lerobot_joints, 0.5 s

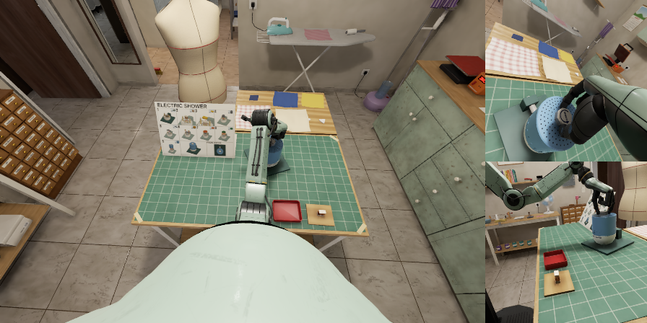R joints 4 29 89 -21 -86 30, 733 -108 1051, 0 -1 -100, 77 -63 0, 17, tips 12 31 148, 31 81 150, 8 52 80, -14 49 72. Torso joints 780. Camera 102 3 1750, 58 3 -81, 5 -100 0
{"j1.pos": 4.5, "j2.pos": 28.5, "j3.pos": 89.0, "j4.pos": -20.6, "j5.pos": -86.1, "j6.pos": 30.3, "grip.pos": 14, "thumb_x.pos": 11.9, "thumb_y.pos": 30.7, "thumb_z.pos": 147.6, "index_x.pos": 31.0, "index_y.pos": 80.6, "index_z.pos": 150.1, "middle_x.pos": 8.0, "middle_y.pos": 52.2, "middle_z.pos": 80.2, "ring_x.pos": -13.7, "ring_y.pos": 49.4, "ring_z.pos": 71.7, "t1.pos": 779.9}

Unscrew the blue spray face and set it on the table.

{"j1.pos": 13.9, "j2.pos": 28.8, "j3.pos": 88.8, "j4.pos": 9.9, "j5.pos": -82.0, "j6.pos": -14.4, "grip.pos": 4, "thumb_x.pos": 27.9, "thumb_y.pos": 68.6, "thumb_z.pos": 133.6, "index_x.pos": 26.9, "index_y.pos": 46.3, "index_z.pos": 135.8, "middle_x.pos": 8.0, "middle_y.pos": 53.2, "middle_z.pos": 76.4, "ring_x.pos": -13.7, "ring_y.pos": 52.3, "ring_z.pos": 66.9, "t1.pos": 779.9}
